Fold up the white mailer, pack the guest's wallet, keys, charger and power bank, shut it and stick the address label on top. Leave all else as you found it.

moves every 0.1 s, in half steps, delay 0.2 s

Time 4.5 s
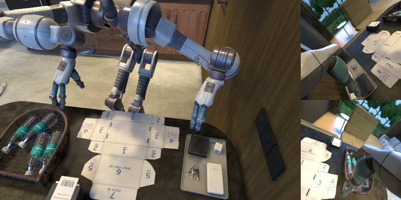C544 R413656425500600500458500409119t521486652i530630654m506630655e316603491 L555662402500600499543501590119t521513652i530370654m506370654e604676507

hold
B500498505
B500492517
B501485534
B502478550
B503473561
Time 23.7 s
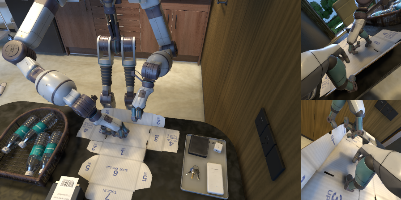C544 R456722417502600499598498478033t524522636i524596638m508555593e338638478 L487706436498600494531506595032t523478635i524406638m508446593e531686566

Ri499503502 L489532433508500498500
L492526444t500499501
L495526458
Rt500500501i499502502 L497528470
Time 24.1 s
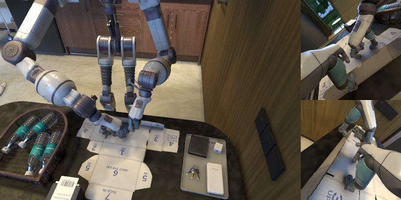C544 R457722417502600499598498478033t523522636i524596638m508555593e337638478 L484711423499600500531500595030t525476634i524406638m508446593e528687551

L501512487t499500501
Ri499501502 L506484519
R497520505 L511468547498500500500
R497506505i500500502 L513470567496500501500
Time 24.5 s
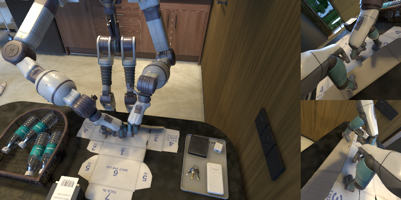C544 R456722417502600499598498478033t523522636i524596638m508555593e337638478 L484712422499600500531500595031t524477635i524406638m508446593e527687550

R500496508501506504500 L516474570494500501500t499499500
R504492516501518504500t501500500i500499501 L518470563496502501500
R507492521500528502500i500499500 L533468554498504500500t500500499i500503497
R510494524500532502500t500500499i500498498 L558474548t500497499i500504499m500500499e548476551
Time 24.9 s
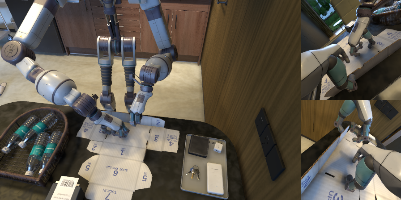C544 R457721419500600500596500473033t523522637i523596640m508555593e336638479 L487705435499600496531504595031t523477636i524406638m508446593e533686564

R510498526500534500500 L580486547500504502500t501500498i500500498m501500500e556470557
R510494524500536500500e494530528 L591496547t500499500i500501500m501500500
R510498526500536500500e498534529 L592508551t501493499i501506498m500500497
R512494524500536500500 L588518552496500501500t500499499i500501499m499500500
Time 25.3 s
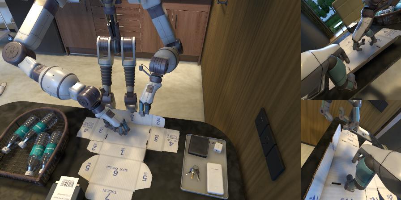C544 R459719424500600500585500447032t524522636i524594638m508555593e334643484 L504701446498600495534505594028t524475635i524409636m509446593e544680576

R510500526500536500500 L584534553489502505500i500499500
R510500526500536500500 L577550552479502509500m500500502
R507508523500528502500 L562562546477500509500
R505524515498516502500 L535570529485498505500e482484568
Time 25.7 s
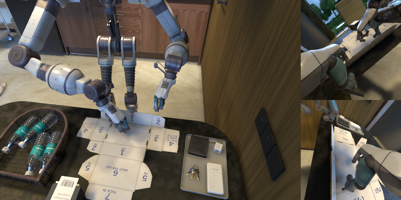C544 R460718429501600501570500429032t523522636i524594638m508555593e335652491 L519707455494599487535514593026t524474633i525410635m508446593e552670597

R501536506 L515560511
R500540500500502500500 L504534501
R500528498 L500510500500500498500
hold
